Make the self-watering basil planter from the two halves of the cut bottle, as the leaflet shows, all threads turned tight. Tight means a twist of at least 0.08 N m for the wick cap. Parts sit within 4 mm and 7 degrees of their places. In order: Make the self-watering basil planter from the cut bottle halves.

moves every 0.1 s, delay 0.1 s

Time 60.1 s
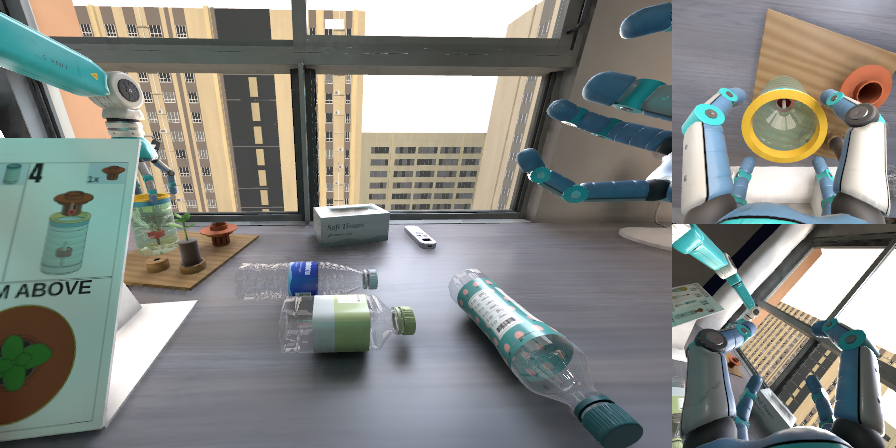C518 R547488295423458548553499585079t500454623i546500623m500546623r454500623e585543204 L385519378500600503560497580098t500554623i556500623m500442623r443500623e382453305 E532518

L534485509499500500500i490500500m500511500r511500500
L546493513t500498500i495500500m500504500r505500500
L550502514499500500500t500496500i496500500m500505500r505500500
L549511512499500499500t500504500i497500500
L544520511499500499500t500498500i490500499m500511499r511500499
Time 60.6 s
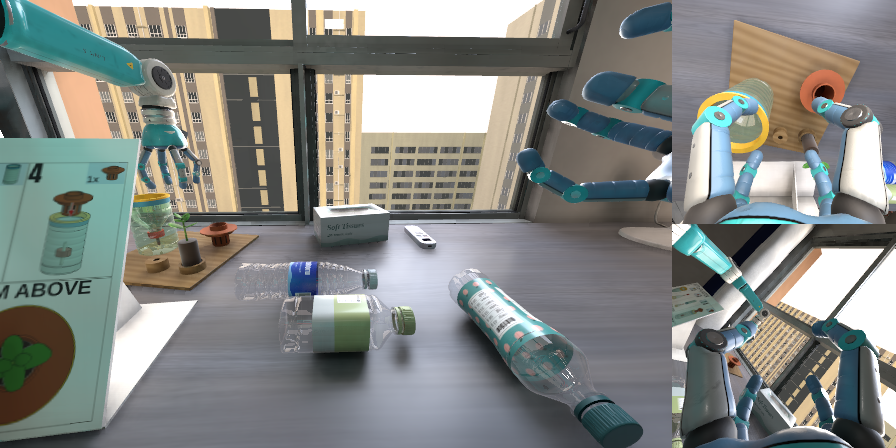C518 R547488295423458548553499585079t500454623i546500623m500546623r454500623e585543204 L404514383501600502560498580077t500546623i544500623m500455623r455500623e389454311 E532518

L533530508t500499500i499500500m500501500r501500500
L522536505t500493499i495500499m500505499r505500499
L511531502t500496500i504500500m500497500r497500500
L504521501i503500500
L500510500500500500500
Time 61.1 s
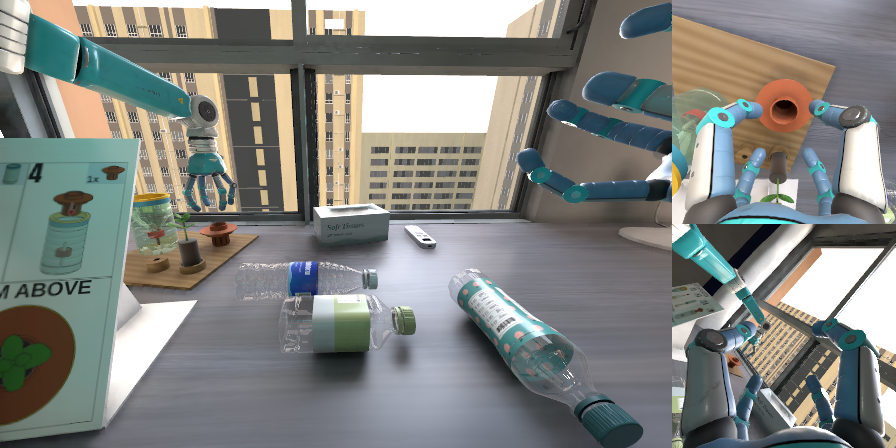C518 R547488295423458548553499585079t500454623i546500623m500546623r454500623e585543204 L420531388501600501560499580068t500542623i539500623m500460623r461500623e398462320 E532518

L499502499m500499500
hold
hold
L500503499t500495500i495500500m500505500r505500500
L500510499499500500500
L500515499t500495500m500505500r505500500
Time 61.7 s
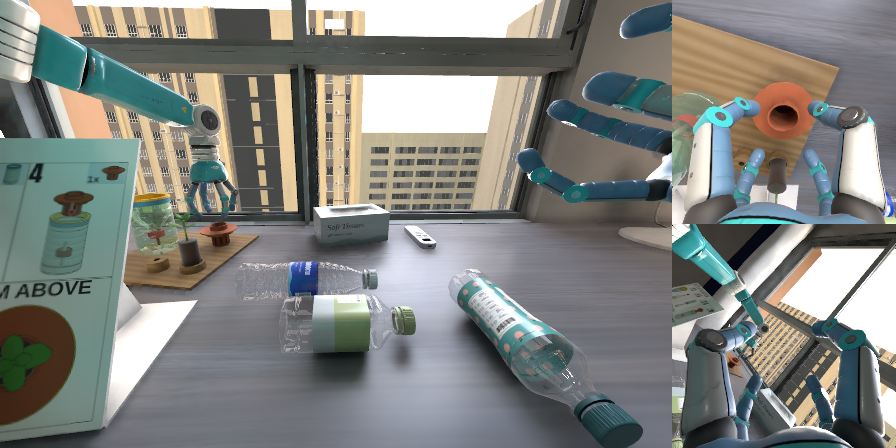C518 R547488294423458548553499585079t500454623i546500623m500546623r454500623e585543204 L420534388501600500560499580066t500539623i540500623m500460623r460500623e399463321 E532518

L500518499499500501500t500495500i495500500m500505500r505500500
L500515499t500495500i495500500m500505500r505500500
L499511499t500495500i495500500m500505500r505500500
Lt500495500i495500500m500505500r505500500
L500500500t500495500i495500500m500505500r505500500
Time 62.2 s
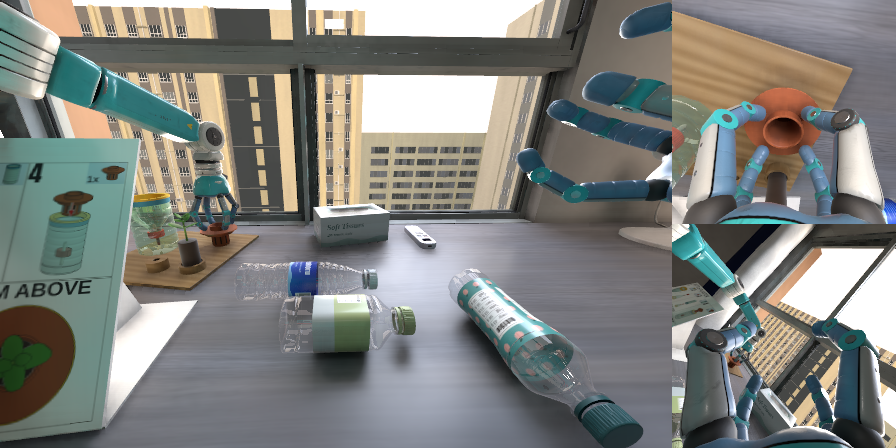C518 R547488295423458548553499585079t500454623i546500623m500546623r454500623e585543204 L420542387500600499560501580053t500533623i534500623m500466623r467500623e401466322 E532518

Lt500495500i495500500m500505500r505500500
Lt500495500i495500500m500505500r505500500
Lt500495500i495500500m500505500r505500500
Lt500499500i501500500m500505500r505500500
Li501500500m500500499r505500500
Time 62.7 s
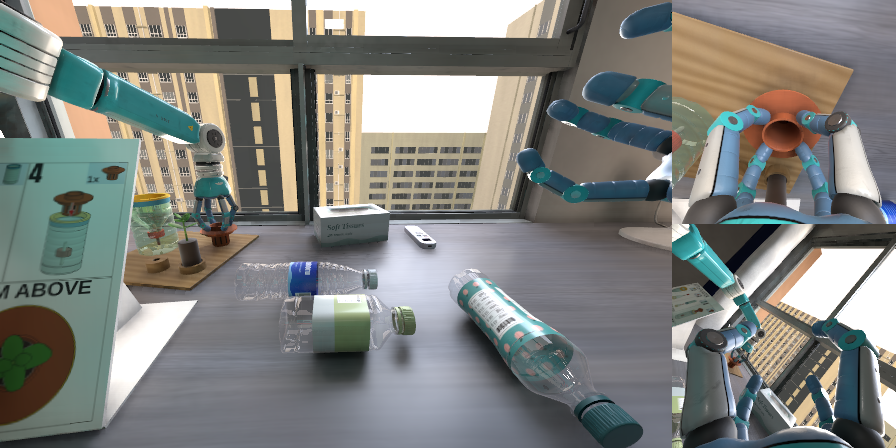C518 R547488294423458548553499585079t500454623i546500623m500546623r454500623e585543204 L421542388500600499560501580040t500526624i528500624m500473624r474500623e401467322 E532518

Lt500496498i495500498m500505498r504500498
L499499499t500491497i487500496m500510496r509500496
Lt500489496i484500495m500513496r510500495
L500497499i486500496r510500496
L500489499t500491497
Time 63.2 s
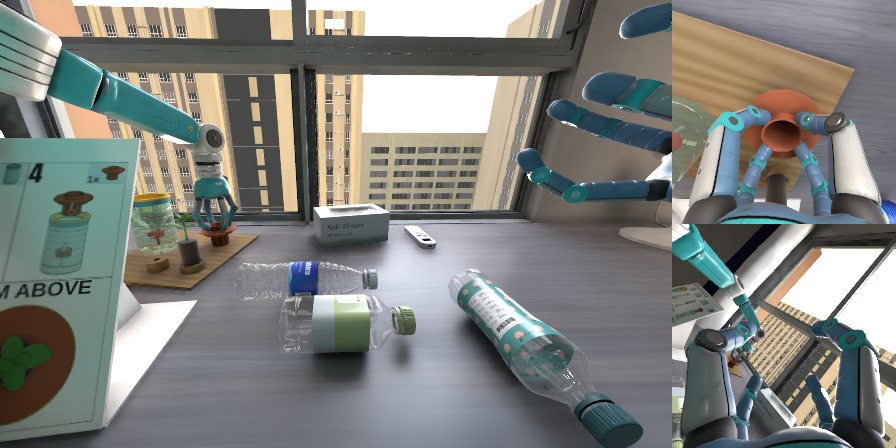C518 R547488295423458548553499585079t500454623i546500623m500546623r454500623e585543204 L420543388500600499560501580037t500525623i528500623m500474623r476500622e401467322 E532518

L499478500
L498465500i486500495m501513496
L496455498e494479493
L492449497t500491496i485500494m501513495r511500496e493478492
L487448496t500490496m501514495e491480489
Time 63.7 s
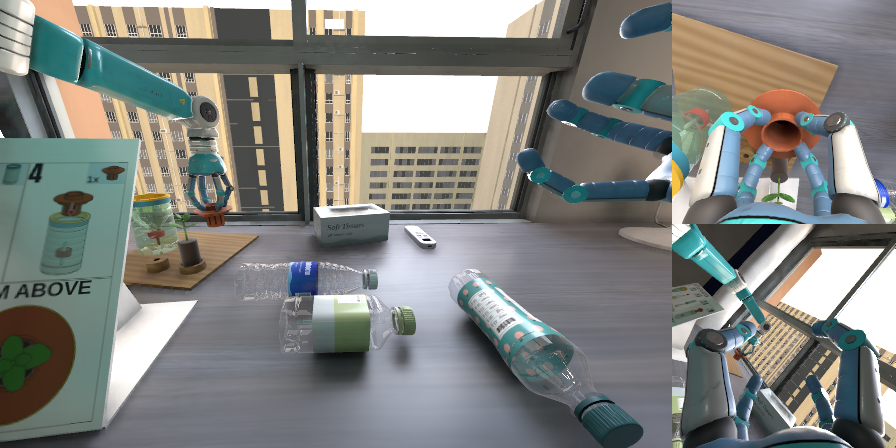C518 R547488294423458548553499585079t500454623i546500623m500546623r454500623e585543204 L419523387500600499560501580037t500525623i528500623m500474623r476500622e398458319 E532518

L478452494i484500494m501514495
L470458492500500501500m501514494
L460469489m501515494r512500495
L453480487i483500494m501515494
L452490487t500489496m502515494r513500495
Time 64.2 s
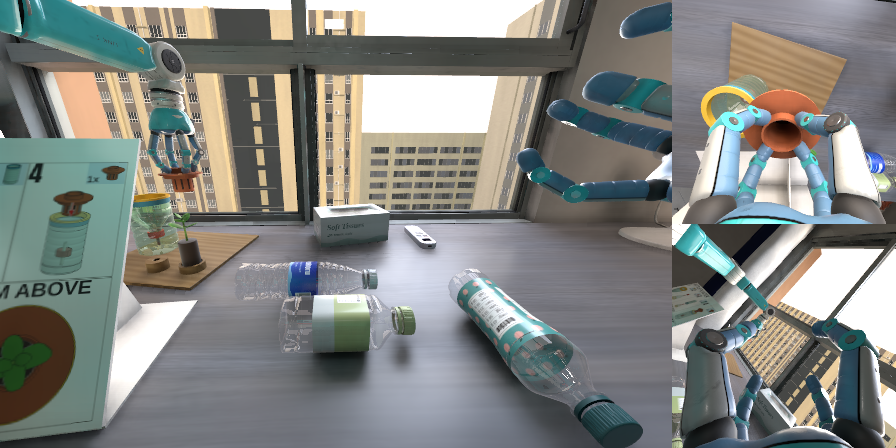C518 R547488294423458548553499585079t500454623i546500623m500546623r454500623e585543204 L400504382500600499560501580037t500525623i528500623m500474623r476500622e389451311 E532518

L456496488i483500493m502516494
L467501491i482500493m502516494
L479504494m502516494
L490503497m502517494r514500495
Lt500488495i481500492m502517493
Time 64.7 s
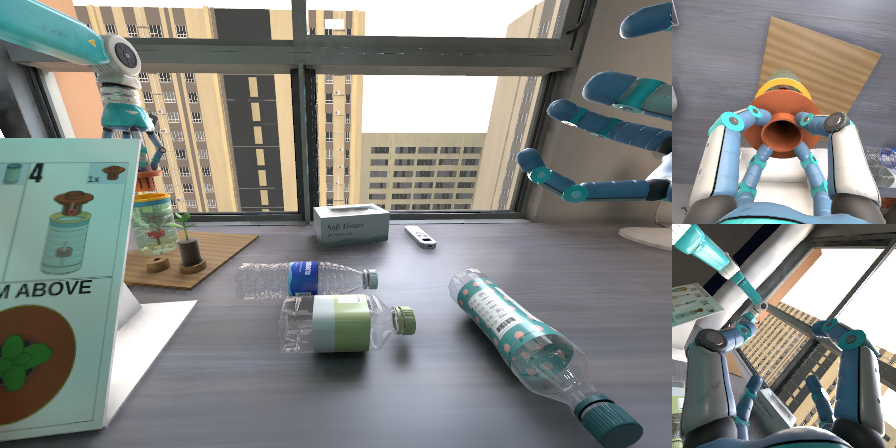C518 R547488295423458548553499585079t500454623i546500623m500546623r454500623e585543204 L385505378500600499560501580037t500525623i527500623m500474623r476500622e384451306 E532518

Lm502517493
Lm502517493
Li482500493m502517493
Lm502517493
L500502500m503517493
L500507500m503517493
L501512499m503517493
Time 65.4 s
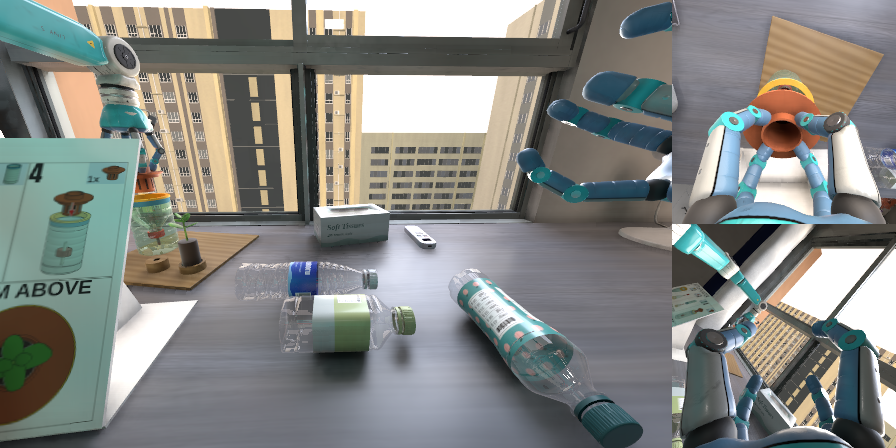C518 R547488294423458548553499585079t500454623i546500623m500546623r454500623e585543204 L385505378500600499560501580037t500524623i527500623m500474623r476500623e383451306 E532518

L502516499m503517493
L501516499m503517493
L501513500m503517493
L500510500m503517493
L500508499m503517493
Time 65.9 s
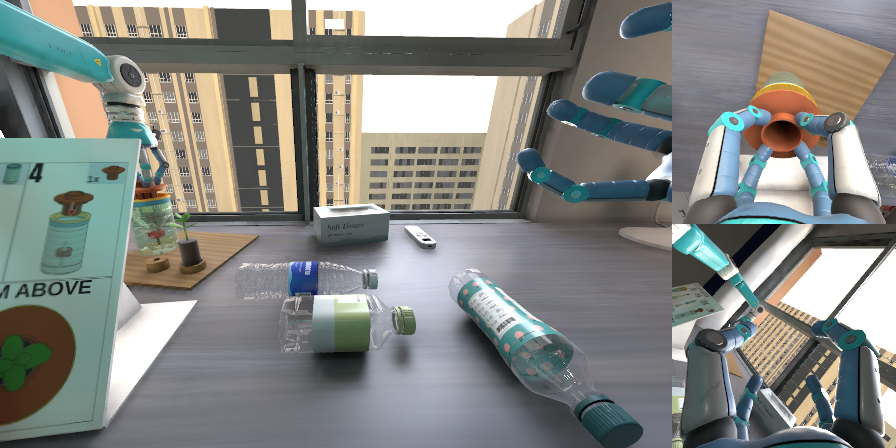C518 R547488294423458548553499585079t500454623i546500623m500546623r454500623e585543204 L386514378499600499560501580037t500524623i527500623m500474623r476500623e383453306 E532518

L500508499m503517493
L499508499m503517493
L499505500m503517493
Lm503517493
L500499499m503517493
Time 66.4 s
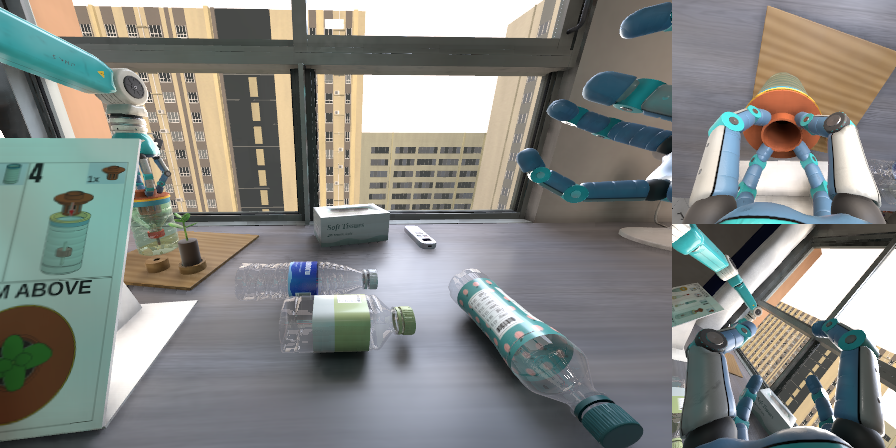C518 R547488294423458548553499585079t500454623i546500623m500546623r454500623e585543204 L386518378500600499560501580037t500524623i527500623m500474623r476500623e383454307 E532518

Lm503517493
Lm503517493r513500495
Lm504517493
Lm504517493
L500500500m504517493
Lm504517493
L500500499m504517493
Lm504517493
Lm504517493
Lt500492497i486500495m503513495r510500496
Lt500497499i495500499m501505499r503500499
L500499500t500501500i501500500m500499500r499500500
Lt500502500i502500500m500498500r498500500
Lt500503500i503500500m500497500r497500500
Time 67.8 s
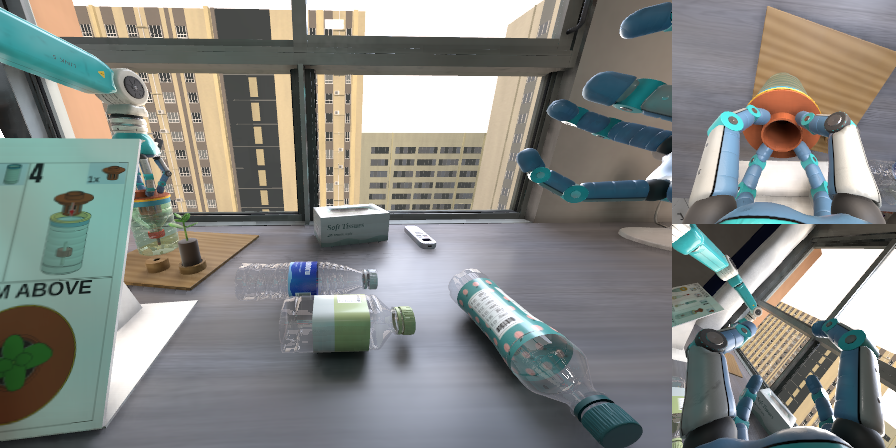C518 R547488294423458548553499585079t500454623i546500623m500546623r454500623e585543204 L386518378499600499560501580040t500526623i529500623m500473623r475500623e383454307 E532518

L499498499t500504500i504500500m500496500r496500500
L499496499t500514500i513500500m500488500r487500500
L500490499t500519500i518500500m500484500r482500500
L502484498t500515500i513500500r484500500
L514483490i507500500
L528485480m500496500r495500500
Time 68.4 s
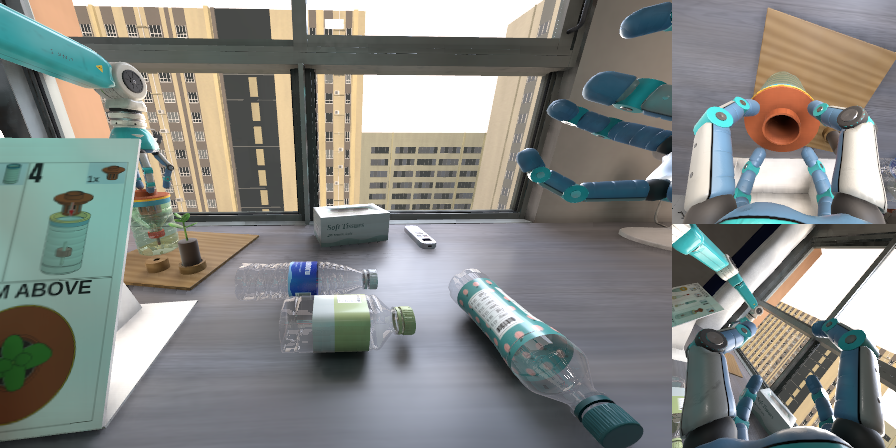C518 R547488295423458548553499585079t500454623i546500623m500546623r454500623e585543204 L386515378499600499560501580072t500544623i544500623m500458623r459500623e383453306 E532518

L537491473
L541498470
L542503470
L541505471
L538508472
